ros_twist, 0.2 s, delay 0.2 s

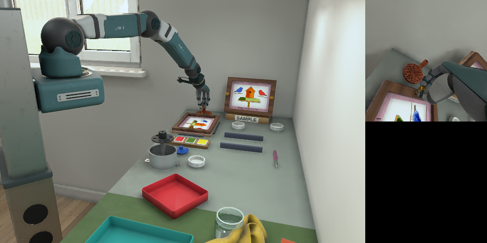R 764 245 76, 0 0 -100, 95 31 0, 10, tips 15 34 124, 23 59 125, 6 58 125. Base. Camera -137 -908 507, 53 78 -34, 83 -56 0

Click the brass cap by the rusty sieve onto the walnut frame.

twist: {linear: {x: -0.002, y: 0.001, z: -0.060}, angular: {x: 0.00, y: 0.00, z: 0.00}}
gripper: {position: 0.000}
thumb: {thumb_x: 0.000, thumb_y: 0.000, thumb_z: 0.000}
index: {index_x: 0.000, index_y: 0.000, index_z: 0.000}
middle: {middle_x: 0.000, middle_y: 0.000, middle_z: 0.000}
cmd_vel: {linear: {x: 0.000, y: 0.000}, angular: {z: 0.00}}
